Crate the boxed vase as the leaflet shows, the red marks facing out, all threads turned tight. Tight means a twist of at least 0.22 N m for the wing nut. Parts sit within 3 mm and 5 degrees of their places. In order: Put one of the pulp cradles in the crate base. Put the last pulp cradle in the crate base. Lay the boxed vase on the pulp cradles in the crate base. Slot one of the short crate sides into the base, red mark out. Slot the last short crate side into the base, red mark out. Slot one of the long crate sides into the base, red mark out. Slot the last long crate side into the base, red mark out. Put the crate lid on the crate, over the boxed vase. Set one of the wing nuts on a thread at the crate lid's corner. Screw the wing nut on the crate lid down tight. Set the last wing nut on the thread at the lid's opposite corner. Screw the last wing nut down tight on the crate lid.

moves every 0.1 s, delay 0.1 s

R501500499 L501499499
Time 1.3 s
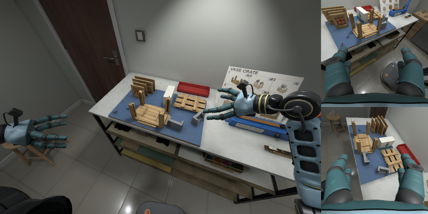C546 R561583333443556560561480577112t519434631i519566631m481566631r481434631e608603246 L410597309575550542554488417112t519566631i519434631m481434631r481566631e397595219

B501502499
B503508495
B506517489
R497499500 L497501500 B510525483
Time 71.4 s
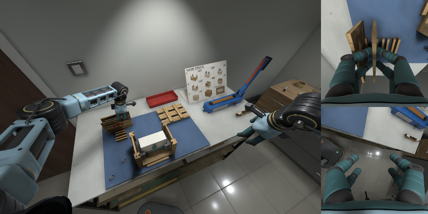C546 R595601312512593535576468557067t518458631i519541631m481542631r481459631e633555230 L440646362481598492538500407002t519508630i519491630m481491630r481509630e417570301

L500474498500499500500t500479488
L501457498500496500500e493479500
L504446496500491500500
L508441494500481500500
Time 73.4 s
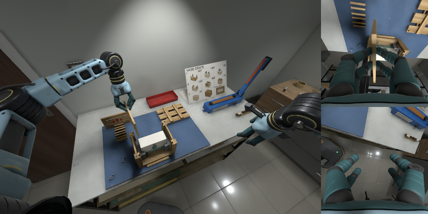C546 R595601312512593535576468557067t518458631i519541631m481542631r481459631e633555230 L462604348511598482585500552001t519508629i519491630m481491630r481508630e409557297

L517494486499460499500
L517495486499460499500
L517495487500460499500
L516497487500460500500
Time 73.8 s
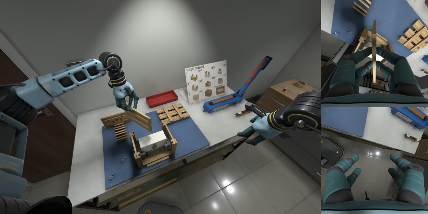C546 R595601312512593535576468557067t518458631i519541631m481542631r481459631e633555230 L468602344518598489552500585001t519508629i519491630m481491630r481508630e405555295

L516497486500460500500
L516499486499460499500
L517501486499460499500
L516505487499463499500
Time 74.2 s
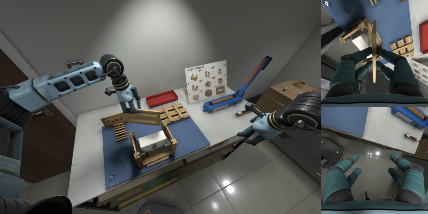C546 R595601312512593535576468557067t518458631i519541631m481542631r481459631e633555230 L474601340520598499507500600001t519508629i519491630m481491630r481508630e403555293

L514508489500468499500
L510513492500477499500
L506516494500485500500
L502514497
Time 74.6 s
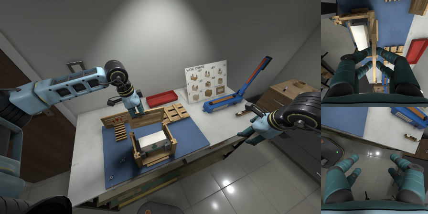C546 R595601312512593535576468557067t518458631i519541631m481542631r481459631e633555230 L479604337520598507468500595001t519508629i519491630m481491630r481508630e403555293

L500508498t499480489i501533476
L499503499
L499500498500500499500
L499500498
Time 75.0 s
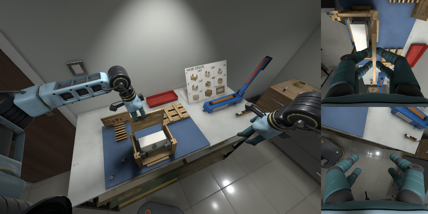C546 R595601312512593535576468557067t518458631i519541631m481542631r481459631e633555230 L480608336519598508462500593001t518508629i519491630m481491630r481508630e403557293

hold
hold
hold
L499500500
L499502500499500500500
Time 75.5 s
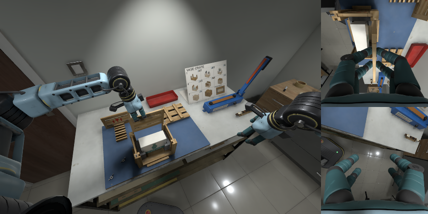C546 R595601312512593535576468557067t518458631i519541631m481542631r481459631e633555230 L480608336520598508462500593001t518508629i519491630m481491630r481508630e403557293

L499505500498500500500
L499506499
L499507499
L499506499
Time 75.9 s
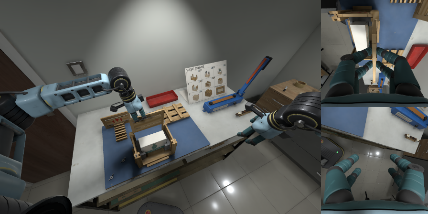C546 R595601312512593535576468557067t518458631i519541631m481542631r481459631e633555230 L480610336520598506462502593001t518508629i519491630m481491630r481508630e403558293

L499506498
L499504498
hold
hold
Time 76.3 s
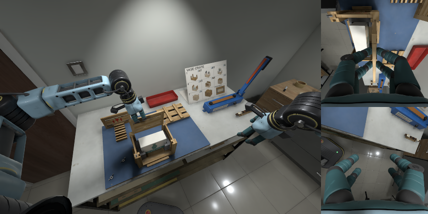C546 R595601312512593535576468557067t518458631i519541631m481542631r481459631e633555230 L480612336520598506462502593001t518508629i519491630m481491630r481508630e403558293

hold
L500510499
L500521499
L500532499
L499537499
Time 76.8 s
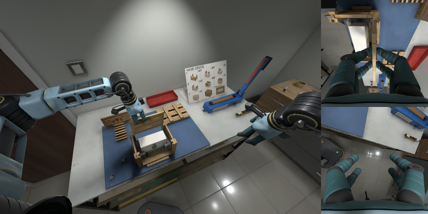C546 R595601312512593535576468557067t518458631i519541631m481542631r481459631e633555230 L480615336520598506462502593001t518508629i519491630m481491630r481508630e403559294

L499539499e502511500
L499540498
L499538498
L500534498
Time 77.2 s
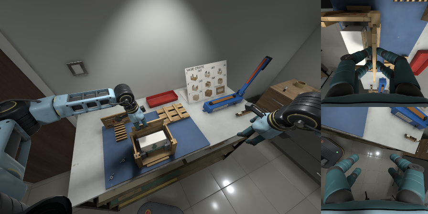C546 R595601312512593535576468557067t518458631i519541631m481542631r481459631e633555230 L480629336520598505462502593001t518508629i519491630m481491630r481508630e404564293

L499528498
L499521498
L499512499
hold
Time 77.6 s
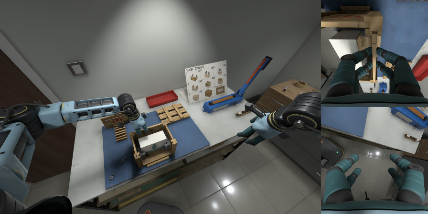C546 R595601312512593535576468557067t518458631i519541631m481542631r481459631e633555230 L480639336520598506462502593001t518508630i519491630m481491630r481508630e405568293

hold
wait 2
L500499499t500490495i500519490m500519490r500481490
L500498499t500499500i500499500m500501500r500501500
Lt500502500i500498500m500498500r500502500
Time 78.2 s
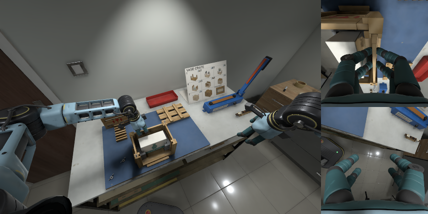C546 R595601312512593535576468557067t518458631i519541631m481542631r481459631e633555230 L480641336520598506462502593002t518509630i519491630m481491630r481509630e406568294

L500497499t500502500i500498500m500498500r500502500
hold
L499496499
L499489498
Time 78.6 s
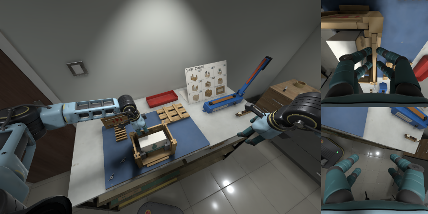C546 R595601312512593535576468557067t518458631i519541631m481542631r481459631e633555230 L480640336520598506462502593007t518511630i519488630m481488631r481511631e406568294

L498479499
L489471504
L478468510
L462476518t500501500i500499500m500498500r500502500
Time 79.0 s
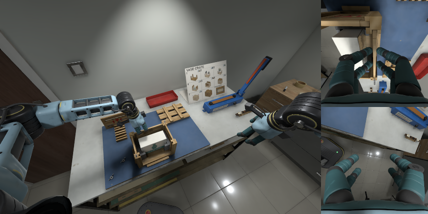C546 R595601312512593535576468557067t518458631i519541631m481542631r481459631e633555230 L479634337520598506462502592007t518511630i519488630m481488631r481511631e404566293

L449488525501500500500t500502501i500498501
L441499529r500503500
L438504531t500502501i500498501
L438506531m500499500e491496491
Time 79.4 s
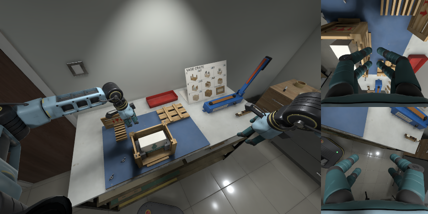C546 R595601312512593535576468557067t518458631i519541631m481542631r481459631e633555230 L464629344520598506462502593010t518513630i519487631m481487631r481513631e398563288

L439508531
L440509530501500501500
L441510530
L444511527
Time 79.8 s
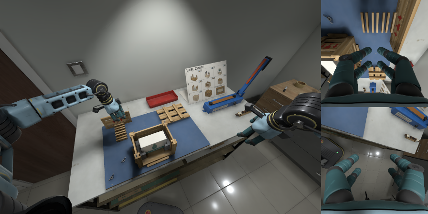C546 R595601312512593535576468557067t518458631i519541631m481542631r481459631e633555230 L443632355520598506462502593012t518514631i519486631m481486631r481514631e396563285

L450513524
L462515518
L475516512
L487512506
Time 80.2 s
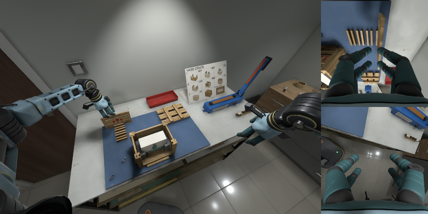C546 R595601312512593535575468557067t518458631i519541631m481542631r481459631e633555230 L426636364520598506463502593012t518514631i519486631m481486631r481514631e398565287

L495507502
hold
L500500499501500501500
hold
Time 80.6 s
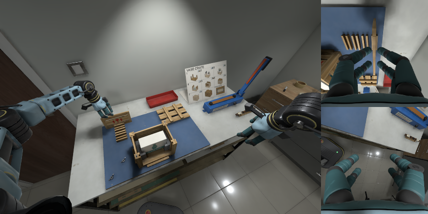C546 R595601312512593535575468557067t518458631i519541631m481542631r481459631e633555230 L422639365520598507462501593012t518514631i519486631m481486631r481514631e399566288

hold
hold
L501507498
L502514498
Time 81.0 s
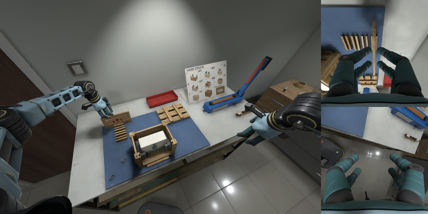C546 R595601312512593535576468557067t518458631i519541631m481542631r481459631e633555230 L422639365519598507463500593012t518514631i519486631m481486631r481514631e399566288

L501519498
L501518498501499500500
L500511499
L500505498
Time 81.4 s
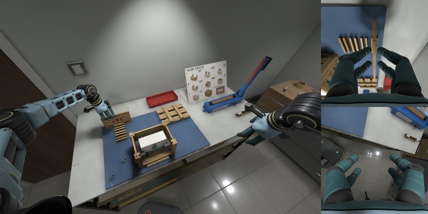C546 R595601312512593535575468557067t518458631i519541631m481542631r481459631e633555230 L422645365519598508462500593012t518514631i519486631m481486631r481514631e400568289

L500501498500500500500
hold
hold
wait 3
L501499500
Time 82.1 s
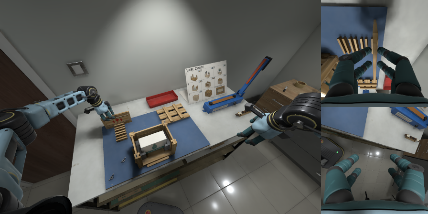C546 R595601312512593535576468557067t518458631i519541631m481542631r481459631e633555230 L422646365519598508462500592012t518514631i519486631m481486631r481514631e400569289

hold
hold
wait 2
Lt500495500i500505500m500504500r500496500
L500499498
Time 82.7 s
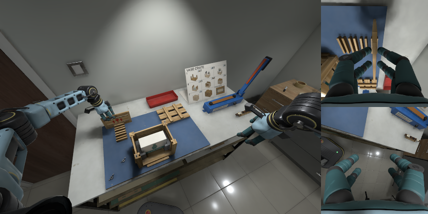C546 R595601312512593535576468557067t518458631i519541631m481542631r481459631e633555230 L423646365519598508462500592012t518514631i519486631m481486631r481514631e400569289

Li500505500
Lt500499500i500501500m500504500r500496500
L500499499t500501500m500500501r500496501
Lt500494497i500509496m500507497r500493497
Lt500484493i500524488m500521489r500480489
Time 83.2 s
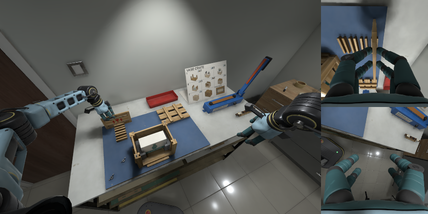C546 R595601312512593535576468557067t518458631i519541631m481542631r481459631e633555230 L423646365519598508462500592006t518511631i519489632m481489631r481511631e400569289

Lt500476487i500535477m500533478r500468478
L500492499t500476485i500536474m500535475r500467475
L500480498t500477486r500467477
L505465494m500534476r500468477
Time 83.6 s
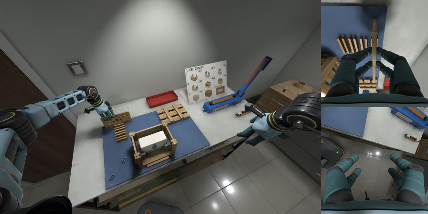C546 R595601312512593535575468557067t518458631i519541631m481542631r481459631e633555230 L423646365519598508462500592002t518508630i519491631m481491630r481508630e400569289

L514454487
L525450478
L535453469
L542458463
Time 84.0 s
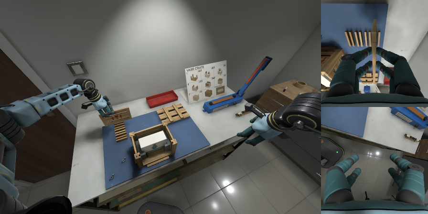C546 R595601312512593535575468557067t518458631i519541631m481542631r481459631e633555230 L428631361519598508462499592001t518508630i519491631m481491630r481508630e394562283

L546462459
L547465458
L548468457e496489496
L549470457
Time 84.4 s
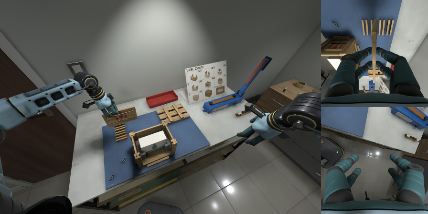C546 R595601312512593535576468557067t518458631i519541631m481542631r481459631e633555230 L441619350518598509462499592001t518508630i519491631m481491630r481508630e391559280

L549471456
L550472456
L550474455
L551476455
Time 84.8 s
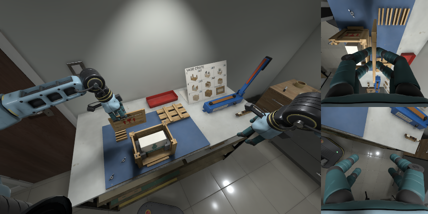C546 R595601312512593535576468557067t518458631i519541631m481542631r481459631e633555230 L460608334518598509462499592001t518508630i519491631m481491630r481508630e391556281

L551478455
L552481454
L552485454e526491527
L549495456
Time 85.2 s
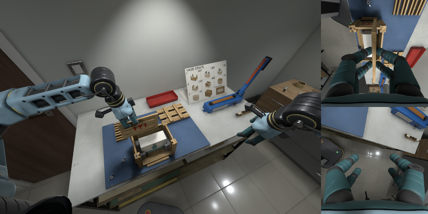C546 R595601312512593535576468557067t518458631i519541631m481542631r481459631e633555230 L478601320518598509462499592001t518508630i519491631m481491630r481508630e398554289

L543508461
L532519470
L518524481
L507521491
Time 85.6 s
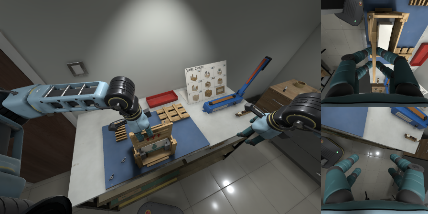C546 R595601312512593535576468557067t518458631i519541631m481542631r481459631e632555230 L491604308518598508462499592001t518508630i519491631m481491630r481508630e406555296

L501513496
L499506498
L499502499500500499500
L500500499i500536473r500469478
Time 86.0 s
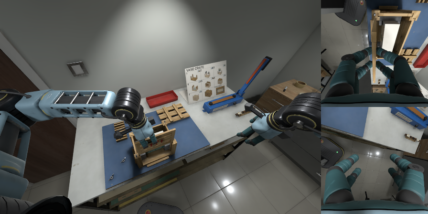C546 R595601312512593535576468557067t518458631i519541631m481542631r481459631e633555230 L493608307518598508462500592001t518508630i519491631m481491630r481508630e406556296

hold
hold
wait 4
L498500498
hold
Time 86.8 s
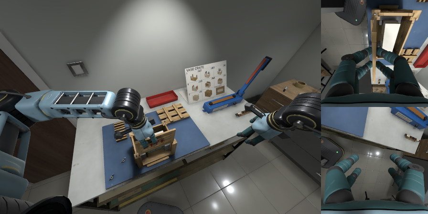C546 R595601312512593535576468557067t518458631i519541631m481542631r481459631e633555230 L493609307519598508462500592001t518508630i519491631m481491630r481508630e406557296

hold
hold
hold
L499501500499500500500
L498503501498501499500
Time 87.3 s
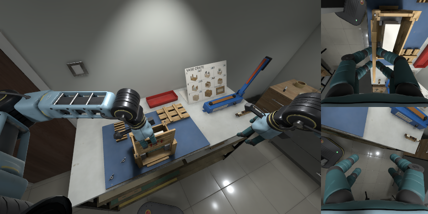C546 R595601312512593535576468557067t518458631i519541631m481542631r481459631e633555230 L492609307519598508462500592001t518508630i519491631m481491630r481508630e406557296

L497505501497501499500
L497505500
L498506499
L499506499
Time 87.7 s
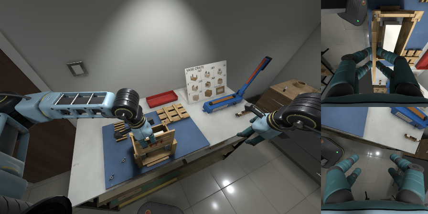C546 R595601312512593535576468557067t518458631i519541631m481542631r481459631e633555230 L492611307520598505463503593001t518508630i519491631m481491630r481508630e405557295

L499506499
L499504499
hold
hold
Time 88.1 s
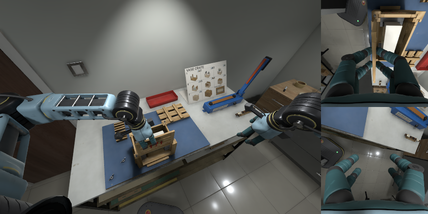C546 R595601312512593535576468557067t518458631i519541631m481542631r481459631e633555230 L492612307520598505463503593001t518508630i519491631m481491630r481508630e405558295

hold
L499510499
L499521499
L499532499
L499537498
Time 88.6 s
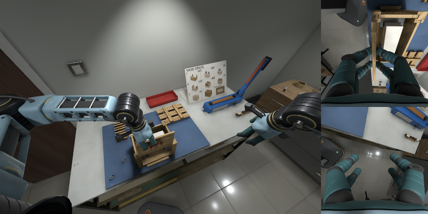C546 R595601312512593535576468557067t518458631i519541631m481542631r481459631e633555230 L492617307520598505462503593001t518508630i519491631m481491630r481508630e405561295

L499540498
L499540498
L499538499e504513500
L499535498
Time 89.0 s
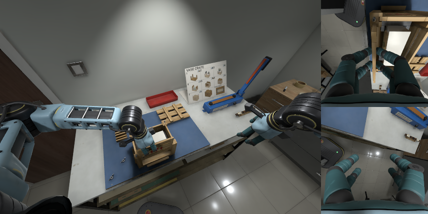C546 R595601312512593535576468557067t518458631i519541631m481542631r481459631e633555230 L492629307520598505462503593001t518508630i519491631m481491630r481508630e406566295

L499528498
L499521498
L499512499i500537472r500469479
L499505499
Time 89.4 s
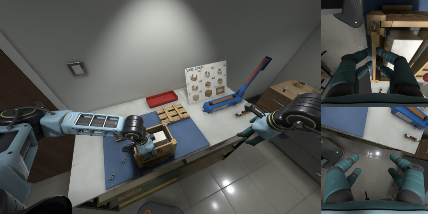C546 R595601312512593535576468557067t518458631i519541631m481542631r481459631e633555230 L492640307520598505462503593001t518508630i519491631m481491630r481508630e407570294

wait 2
Lt500483491i500530481m500527483r500476486
Lt500494497i500511495m500510495r500491496
Lt500501500i500499500m500499500r500501500
Lt500503500i500497500m500497500r500503500
Li500497500m500497500
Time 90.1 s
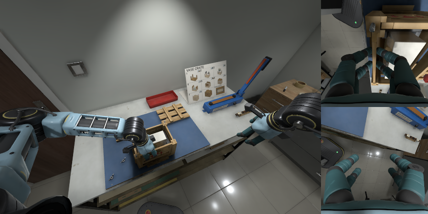C546 R595601312512593535576468557067t518458631i519541631m481542631r481459631e633555230 L492641307520598505462503593004t518510630i519490631m481490631r481509630e407570294

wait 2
Lt500501500i500499500r500501500
Lt500502501i500499500r500502501
Lt500502501i500499500m500499501
L499498499t500502501i500499500r500502501
L499489499
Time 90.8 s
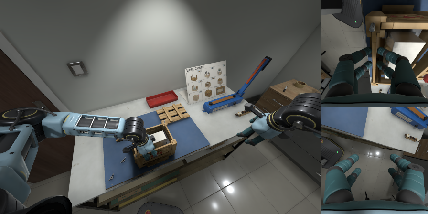C546 R595601312512593535576468557067t518458631i519541631m481542631r481459631e633555230 L492641307520598505462503593011t518513631i519486631m481486631r481513631e407570294

L498477500501500500500
L489466504502500501500r500501500
L478462511504500503500
L463467518507499505500
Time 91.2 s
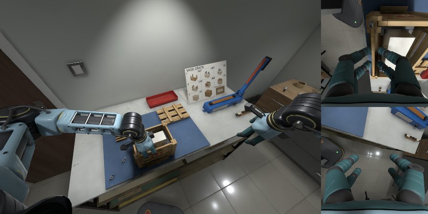C546 R595602312512593535576468557067t518458631i519541631m481542631r481459631e632555230 L489631309519598507462500593012t518514631i519486631m481486632r481514631e404566293

L452475523509499506500
L444482527510499507500
L441486529511499508500
L440488529511498508500
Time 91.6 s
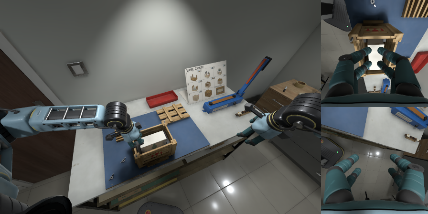C546 R595601312512593535576468557067t518458631i519541631m481542631r481459631e633555230 L474625316513598516462489592012t518514631i519486631m481486632r481514631e396562286

L441489529511498508500
L442490528511498508500
L444491528511498508500
L450492525510499507500
